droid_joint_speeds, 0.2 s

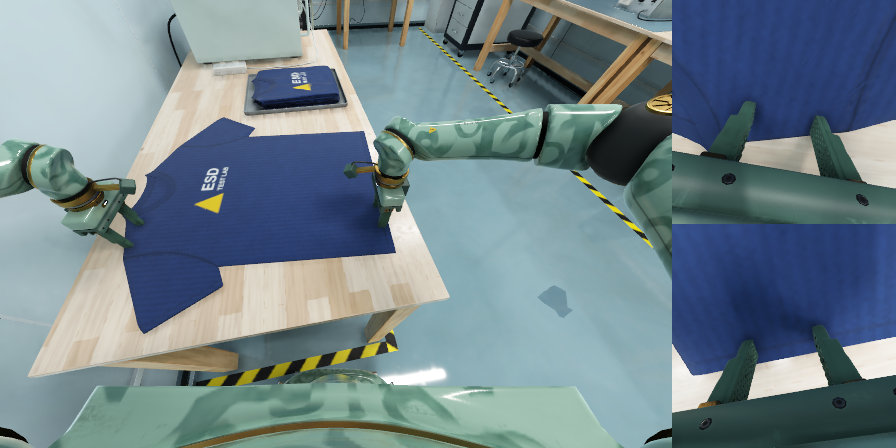R joints 101 24 -111 89 -113 82 -53, 525 -114 19, 0 0 -100, 100 8 0, 56. L joints 109 73 -122 87 -107 78 -95, 467 505 15, 0 -1 -100, -100 -9 1, 55. Torso joints 260. Base. Head 0 56. Camera 171 0 483, 57 0 -82, 0 -100 0

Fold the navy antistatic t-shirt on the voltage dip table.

[-0.03, -0.02, -0.01, -0.04, 0.00, -0.02, -0.01, 0.50, -0.03, -0.01, 0.00, -0.01, 0.01, -0.04, 0.01, 0.50, 0.000, 0.000, 0.000, 0.00, 0.00, 0.00]
